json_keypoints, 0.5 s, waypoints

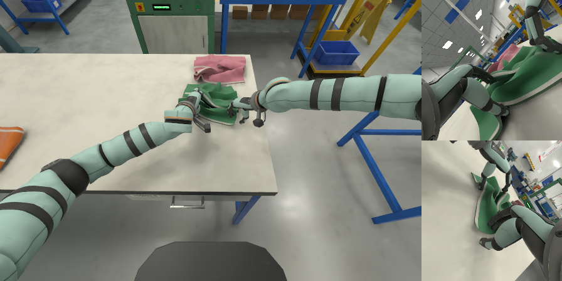R 590 -95 819, 6 6 -100, 67 74 8, 30, tips 13 18 104, 18 60 105, 3 61 106. L 641 45 833, 49 -9 -87, -85 15 -50, 70, tips 13 2 105, 18 -80 105, 4 -80 106. Base. Head 0 46. Camera 166 0 1307, 56 0 -83, 0 -100 0
{"right": {"points": [583.6, -102.1, 938.8, 573.5, -113.3, 817.2, 607.2, -76.4, 821.3], "thumb": [12.5, 17.9, 104.1], "index": [18.0, 60.5, 105.0], "middle": [3.3, 60.8, 105.6]}, "left": {"points": [581.7, 55.8, 936.9, 602.3, 52.2, 810.5, 678.9, 38.3, 855.3], "thumb": [12.7, 2.1, 104.6], "index": [18.1, -80.2, 105.4], "middle": [3.6, -80.3, 105.6]}, "base": [0.0, 0.0, 0.000], "head": [0.000, 0.798]}

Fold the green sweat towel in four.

{"right": {"points": [571.2, -99.0, 935.4, 561.0, -110.2, 813.8, 594.7, -73.3, 817.9], "thumb": [12.7, 17.5, 104.1], "index": [18.0, 60.6, 105.0], "middle": [3.3, 61.0, 105.7]}, "left": {"points": [581.8, 55.8, 936.1, 602.8, 52.3, 809.7, 679.2, 38.4, 854.7], "thumb": [12.7, 2.1, 103.6], "index": [18.0, -79.9, 105.3], "middle": [3.6, -80.4, 105.6]}, "base": [0.0, -0.2, 0.000], "head": [0.000, 0.796]}
